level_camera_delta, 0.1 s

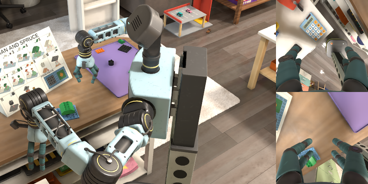R -217 1108 1464, -1 100 -1, 100 1 -7, 50, tips 19 -32 131, 19 34 132, -19 34 131, -19 -32 131. L -284 945 835, 0 100 0, 13 0 99, 112, tips 19 66 131, 19 -66 131, -19 -66 131, -19 66 131. Base. Camera 1231, 2 63 78, 100 -3 0

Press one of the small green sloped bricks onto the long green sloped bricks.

R565499560500517499481t500510498i500484497m500484497r500516497 L500500500500500500500 B500500500
